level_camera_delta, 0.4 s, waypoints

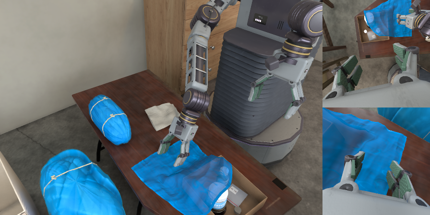R 34 697 563, -38 84 -39, -72 0 70, 69. L 306 409 510, -15 98 -14, -68 1 73, 92. Camera 724, 0 63 77, 100 0 0

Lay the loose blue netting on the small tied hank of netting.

R501503500500500500490 L500500500
